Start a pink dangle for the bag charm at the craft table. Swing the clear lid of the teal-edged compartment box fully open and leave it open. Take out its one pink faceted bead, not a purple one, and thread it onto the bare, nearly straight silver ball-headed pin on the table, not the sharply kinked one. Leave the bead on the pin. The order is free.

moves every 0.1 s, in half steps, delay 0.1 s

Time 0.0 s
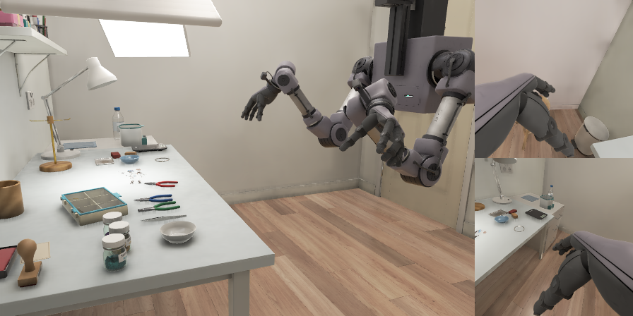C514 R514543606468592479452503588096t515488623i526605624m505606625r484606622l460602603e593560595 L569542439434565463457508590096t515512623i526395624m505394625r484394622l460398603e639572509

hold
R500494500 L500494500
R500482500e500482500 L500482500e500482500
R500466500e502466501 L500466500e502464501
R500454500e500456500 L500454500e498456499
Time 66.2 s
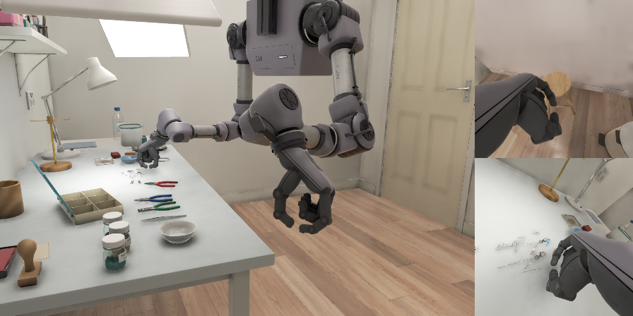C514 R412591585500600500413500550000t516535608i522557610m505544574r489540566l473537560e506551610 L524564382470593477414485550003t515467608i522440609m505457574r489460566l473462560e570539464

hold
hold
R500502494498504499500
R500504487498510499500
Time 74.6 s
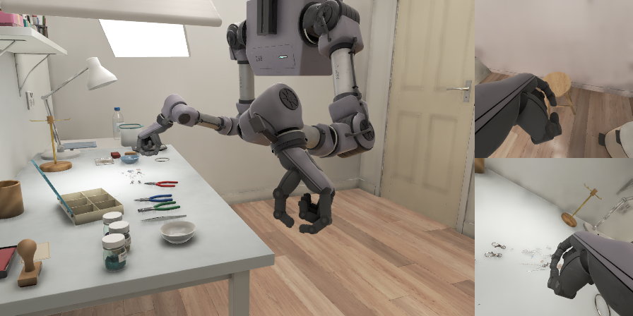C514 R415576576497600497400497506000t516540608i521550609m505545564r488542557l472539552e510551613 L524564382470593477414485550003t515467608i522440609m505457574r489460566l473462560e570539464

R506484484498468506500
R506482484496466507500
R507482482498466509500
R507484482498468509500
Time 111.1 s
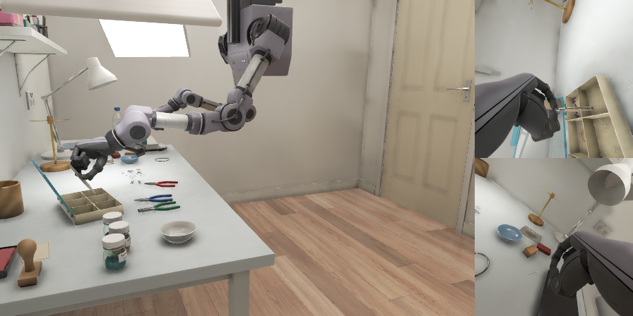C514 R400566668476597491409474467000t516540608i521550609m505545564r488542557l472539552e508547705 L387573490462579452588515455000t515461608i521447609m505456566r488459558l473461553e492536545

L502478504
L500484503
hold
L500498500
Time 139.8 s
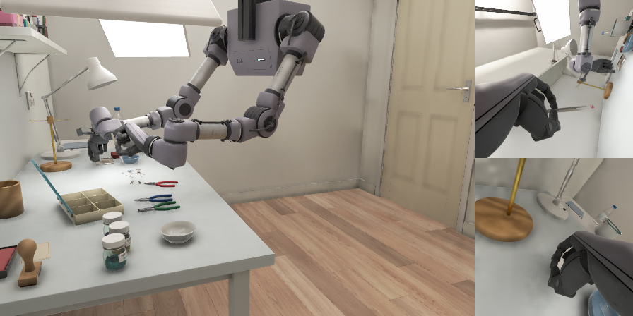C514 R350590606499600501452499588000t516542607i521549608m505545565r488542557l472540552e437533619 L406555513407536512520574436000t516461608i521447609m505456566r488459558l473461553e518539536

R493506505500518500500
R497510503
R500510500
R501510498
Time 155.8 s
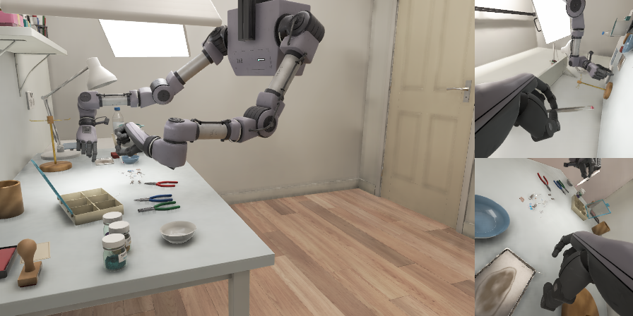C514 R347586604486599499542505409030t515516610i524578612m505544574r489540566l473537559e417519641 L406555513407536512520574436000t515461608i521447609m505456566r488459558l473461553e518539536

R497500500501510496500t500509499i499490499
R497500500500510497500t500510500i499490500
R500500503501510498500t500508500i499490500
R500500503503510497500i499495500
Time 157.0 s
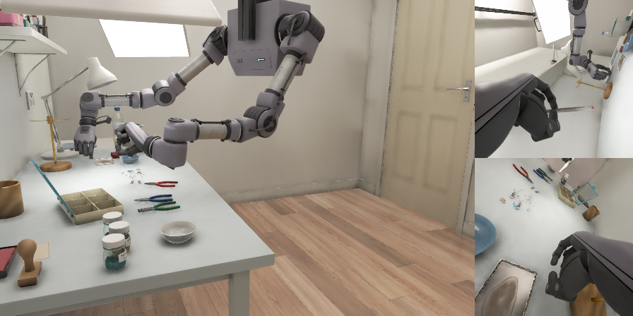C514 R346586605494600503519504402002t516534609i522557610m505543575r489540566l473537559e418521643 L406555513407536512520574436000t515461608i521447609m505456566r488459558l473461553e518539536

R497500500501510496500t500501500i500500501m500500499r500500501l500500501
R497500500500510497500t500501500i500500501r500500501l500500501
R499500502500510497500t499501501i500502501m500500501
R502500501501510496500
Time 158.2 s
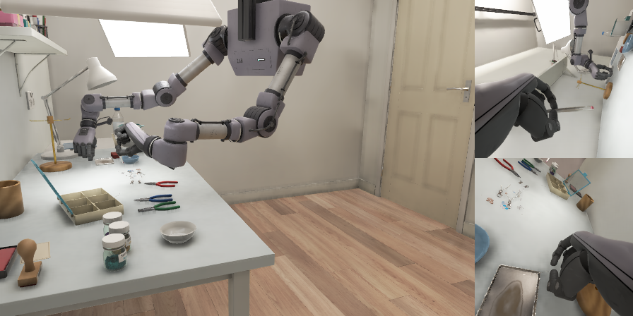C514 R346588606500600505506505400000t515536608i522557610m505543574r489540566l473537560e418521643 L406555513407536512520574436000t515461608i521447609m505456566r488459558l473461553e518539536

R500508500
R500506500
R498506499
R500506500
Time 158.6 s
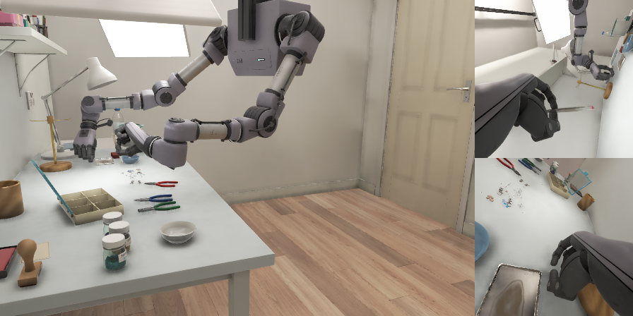C514 R346590605500600505506505400000t515536608i522557610m505543574r489540566l473537560e418521642 L406555514407536512520574436000t515461608i521447609m505456566r488459558l473461553e518539536

R500504500
hold
hold
R500502500
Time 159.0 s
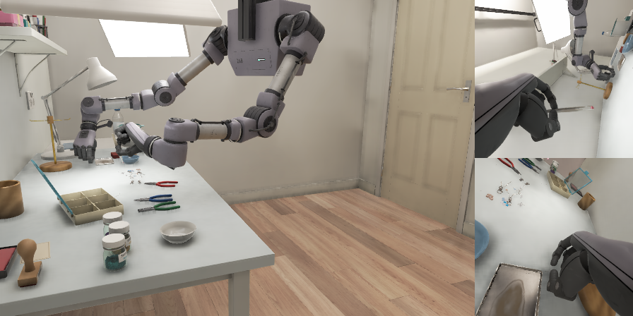C514 R346590605500600505506505400000t515536608i522557610m505543574r489540566l473537560e418521641 L406555513407536512520574436000t515461608i521447609m505456566r488459558l473461553e518539536

R499504502
R499508502
R500508503
R500508500
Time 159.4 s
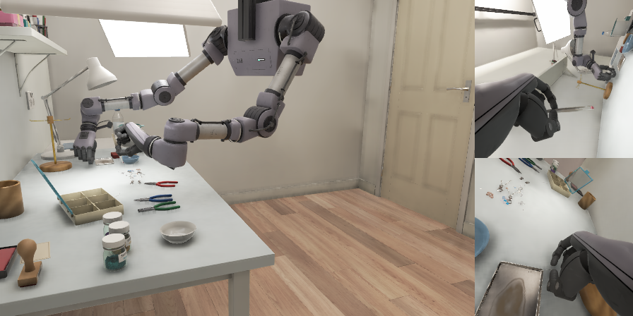C514 R346592606500600505506505400000t515536608i522557610m505543574r489540566l473537560e417520641 L406555513407536512520574436000t515461608i521447609m505456566r488459558l473461553e518539536

R500510500
hold
R500504500
hold
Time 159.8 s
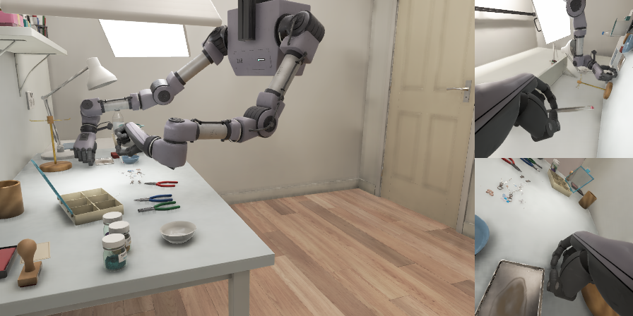C514 R346593606500600505506505400000t515536608i522557610m505543574r489540566l473537560e417519640 L406555513407536512520574436000t515461608i521447609m505456566r488459558l473461553e518539536

R500502500
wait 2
Rt501502500i500498500
Rt500505500i499495500
R500502500t500505500
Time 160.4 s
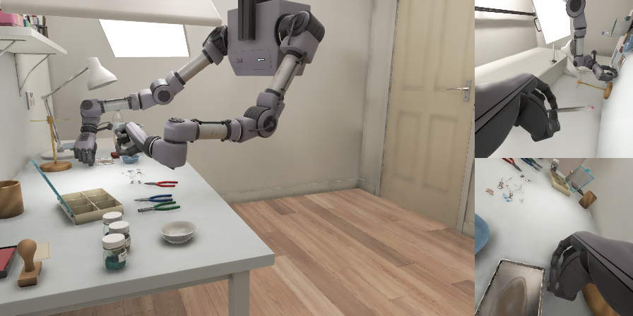C514 R346594606499600505506505400000t515537608i522556610m505543574r489540566l473537560e416519639 L406555513407536512520574436000t515461608i521447609m505456566r488459558l473461553e518539536

Rt500504500i500495500
Rt500499500i500499500
Rt501502498i500497498m500500499r500500499l500500499
Rt501504498i500496497m500500497r500500497l500500497
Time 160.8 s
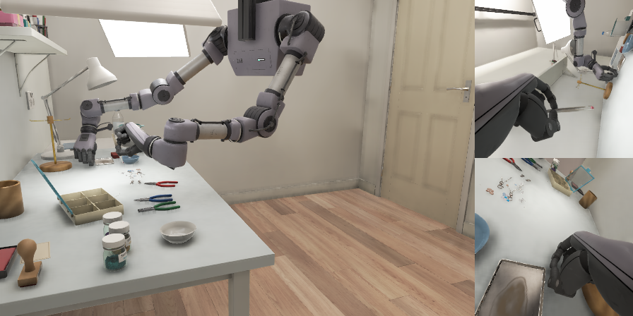C514 R346594606500600505506505400000t515540608i521551610m505543574r489540566l473537560e416519639 L406555513407536512520574436000t515461608i521447609m505456566r488459558l473461553e518539536

hold
Rm500500497r500500497l500500497
Rm500500497r500500497l500500498
Rm500500497r500500497l500500498
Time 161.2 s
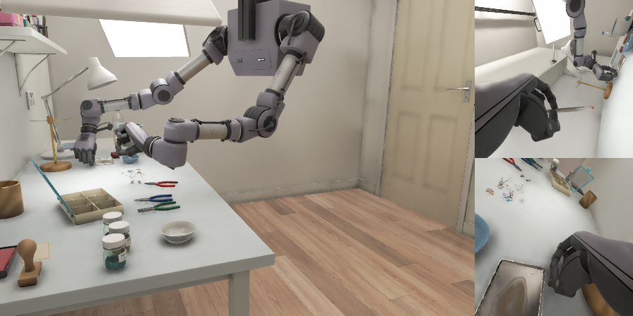C514 R346594606500600505506505400000t516542608i521549608m505543570r489540563l473537556e416519639 L406555513407536512520574436000t515461608i521447609m505456566r488459558l473461553e518539536

Rm500500497r500500497l500500498
R500498500m500500497r500501497l500501498
R500494500
R500490500m500501498l500501499
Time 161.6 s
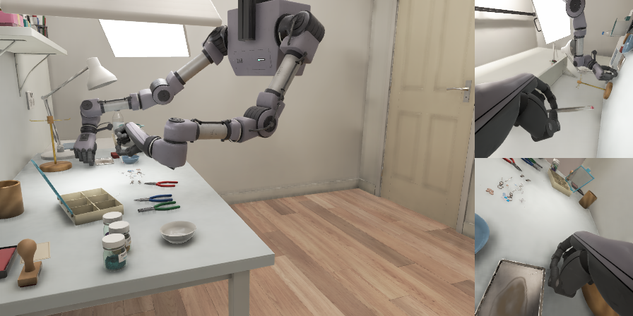C514 R346593606500600505506505400000t516542608i521549609m505543566r488541558l473538554e417519640 L406555513407536512520574436000t515461608i521447609m505456566r488459558l473461553e518539536

R500488500
R500488500r500501499l500501499
R501488498
R504488493
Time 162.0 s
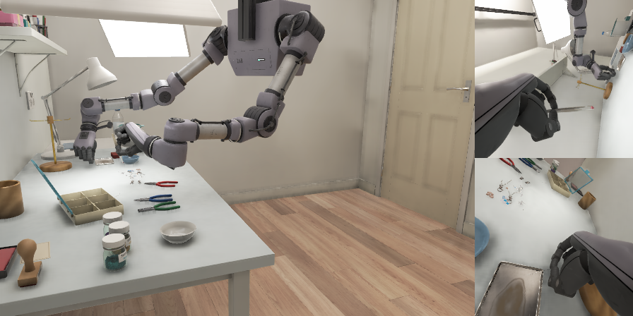C514 R346591606499600505506505400000t516542608i521549609m505544565r488542557l472539553e418521641 L406555513407536512520574436000t515461608i521447609m505456566r488459558l473461553e518539536

R505490488
R505492485
R505492485
R505494488
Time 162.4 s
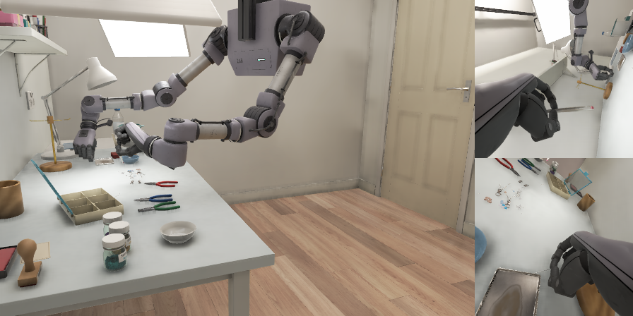C514 R347589603499600505506506400000t516542608i521549609m505544565r488542557l472539553e419522641 L406555513407536512520574436000t515461608i521447609m505456566r488459558l473461553e518539536

R504496493
R501500496
hold
R500500500
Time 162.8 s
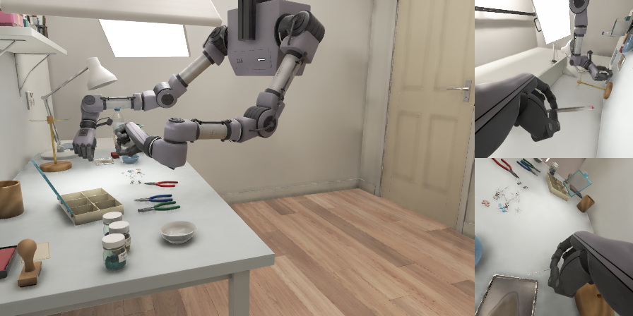C514 R347588602500600505506505400000t516542608i521549609m505544565r488542557l472539553e419522641 L406555513407536512520574436000t515461608i521447609m505456566r488459558l473461553e518539536

hold
R501500498
R504500493500502500500 L496502505499502502500
R507498482500504497500 L494506510496502505500
R513498469500506497500 L490512518493504508500
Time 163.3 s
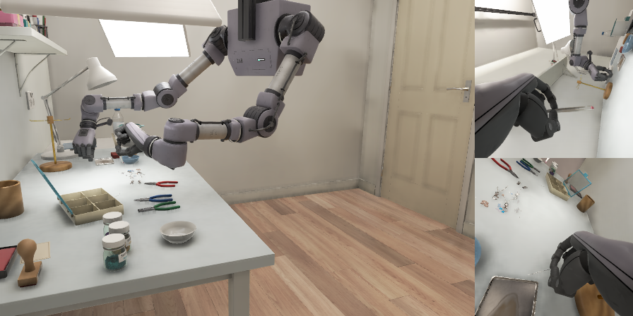C514 R348588600500600505505505400000t516542608i521549609m505544565r488542557l472539553e420523641 L405555515407534512518573435000t515461608i521447609m505456566r488459558l473461553e517538536

R518496458500508497500 L486516525492504509500
R525498447500510494500 L485514527492506509500
R527496438501512493500 L484516528489506509500
R526496436501512493500 L483516525489506509500
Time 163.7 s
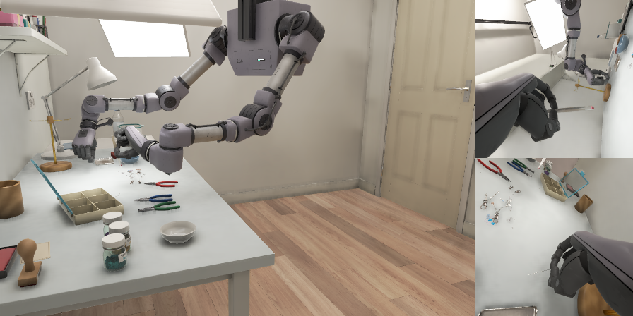C514 R353587589505600506498506400000t516542608i521549609m505544565r488542557l472539553e424527636 L402558520405528514510570429000t515461608i521447609m505456566r488459558l473461553e513536536

R528494434500512494500 L485516527492506509500
R528494434500512494500 L483516525492506509500
R528496437500512494500 L485516524491506508500
R528496434500512494500 L487512521492504506500
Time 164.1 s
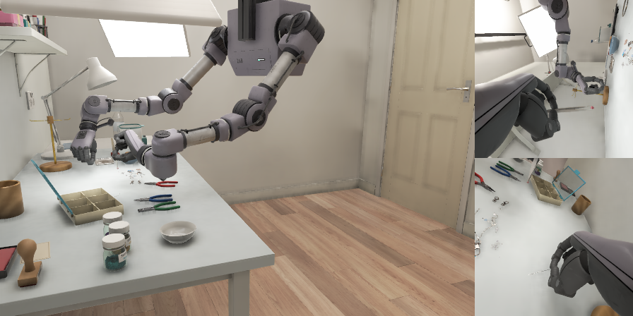C514 R360586574510599505489506401000t516542608i521549609m505544565r488542557l472539553e428529628 L398562526404522516502566425000t515461608i521447609m505456566r488459558l473461553e507531534

R528496434501512493500 L493508515496504505500
R528496434501512493500 L498504506497502503500
R528494434501512496500 L498500499
R530496438501512496500
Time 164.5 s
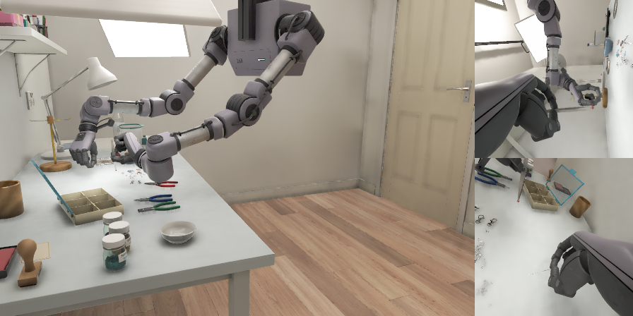C514 R366585560515599505480508402000t516542608i521549609m505544565r488542557l472539553e432529618 L397563528404520517500564423000t515461608i521447609m505456566r488459558l473461553e505529532

R529496435500512494500
R526496436500512494500
R526494436500512494500
R528496437501510493500
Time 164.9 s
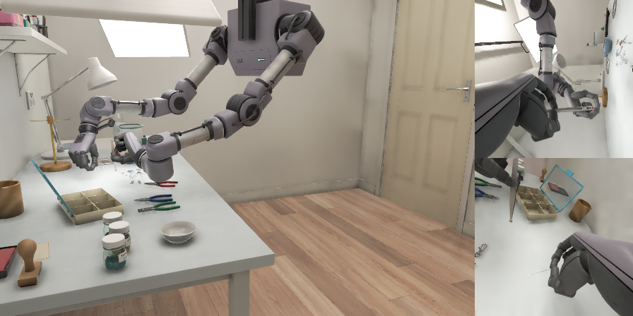C514 R372584545520598503471509405000t516542608i521549609m505544565r488542557l472539553e436527609 L397563528404520517500564423000t515461608i521447609m505456566r488459558l473461553e505529533

R527496441501510496500
R525496447500508497500
R523498459500506497500
R520498467
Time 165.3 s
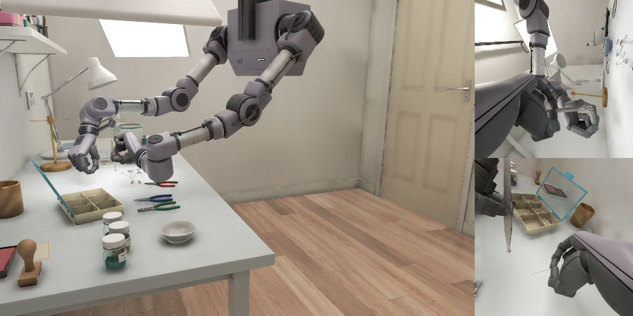C514 R378583534523597502466510407000t516542608i521549609m505544565r488542557l472539553e439524601 L397563528404520517500564423000t515461608i521447609m505456566r488459558l473461553e505529533

R517498475
R514498478
R510500485
R506500490
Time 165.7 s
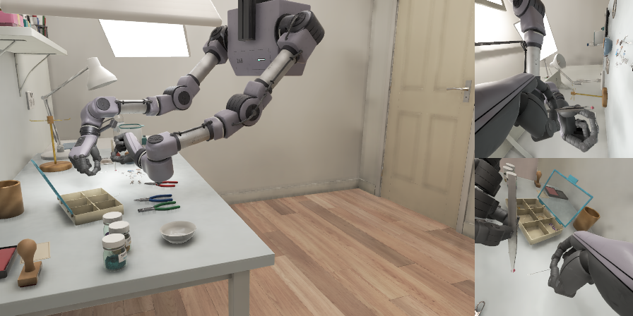C514 R381583530523597502465510407000t516542608i521549609m505544565r488542557l472539553e441523598 L397563528404520517500564423000t515461608i521447609m505456566r488459558l473461553e505529533

R505500494
hold
R501500498
hold
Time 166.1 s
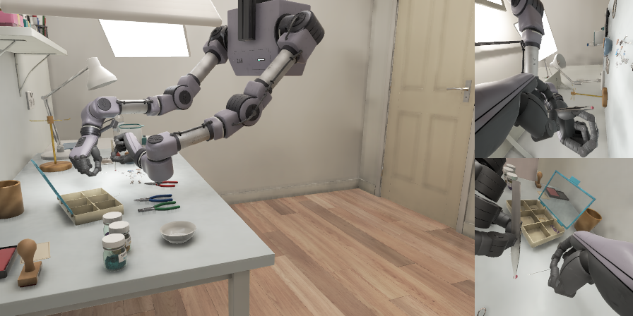C514 R381583528523597502465510407000t516542608i521549609m505544565r488542557l472539553e441523597 L397563528404520517500564423000t515461608i521447609m505456566r488459558l473461553e505529533

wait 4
L499502502
hold
L497500500
hold
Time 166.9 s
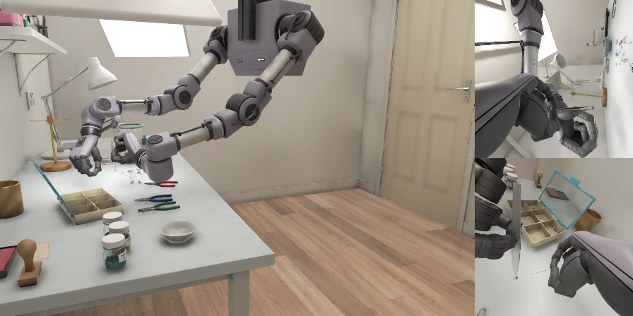C514 R381583528523597502465510407000t516542608i521549609m505544565r488542557l472539553e441523597 L397563528404520517500564423000t515461608i521447609m505456566r488459558l473461553e504528532

hold
L502500501
R502498501 L502500501499500502500
R504496501 L503498500499502504500
